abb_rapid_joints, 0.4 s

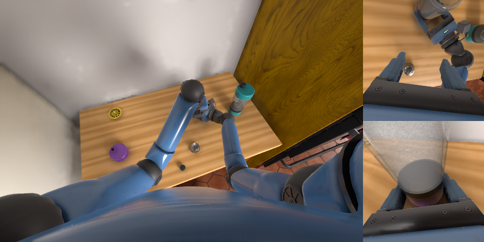R joints 9 9 70 71 -54 92, 616 -129 20, 64 68 -37, 73 -69 0, 74. L joints -40 24 106 0 -114 -137, 470 -111 194, 21 -17 -96, 4 -98 18, 75. Torso joints 737. Base. Camera 96 -6 795, 49 -5 -87, -9 -100 0
T_ROB_R: MoveAbsJ [9.3,9.1,70.2,71.2,-54.5,92.1], vmax, fine, tool0;
T_ROB_R: g_MoveTo 74.2;
T_ROB_L: MoveAbsJ [-40.1,23.8,106.0,-0.4,-114.0,-136.9], vmax, fine, tool0;
T_ROB_L: g_MoveTo 75.0;
Set_torso [736.7];
Set_base [0.0,0.0,0.0];

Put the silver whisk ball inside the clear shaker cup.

T_ROB_R: MoveAbsJ [9.3,8.9,70.4,71.2,-54.4,92.1], vmax, fine, tool0;
T_ROB_R: g_MoveTo 65.0;
T_ROB_L: MoveAbsJ [-45.5,15.6,105.4,-0.3,-114.1,-93.4], vmax, fine, tool0;
